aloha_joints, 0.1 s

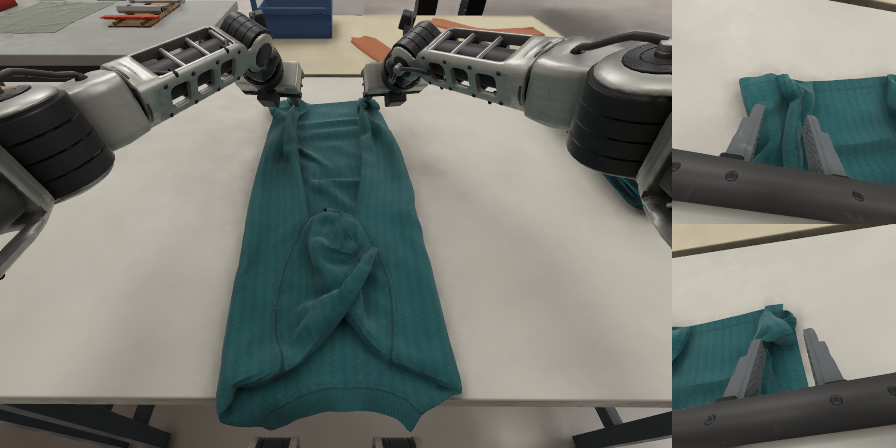R joints 91 8 -106 39 -103 36 35, 761 -94 857, 75 13 -65, 17 -99 0, 41. L joints 83 11 -80 41 60 -51 28, 746 109 854, 68 -10 -72, -15 -99 0, 41. Torso joints 282. Base. Head 0 48. Camera 119 0 1153, 67 0 -74, 0 -100 0
[1.455, 0.184, -1.396, 0.722, 1.041, -0.890, 0.496, 0.37, 1.588, 0.140, -1.855, 0.679, -1.798, 0.622, 0.615, 0.37, 0.282, 0.000, 0.000, 0.000, 0.000, 0.837]

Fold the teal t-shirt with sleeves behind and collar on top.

[1.454, 0.186, -1.397, 0.725, 1.040, -0.889, 0.496, 0.37, 1.588, 0.138, -1.857, 0.676, -1.801, 0.621, 0.616, 0.37, 0.282, 0.000, 0.000, 0.000, 0.001, 0.839]
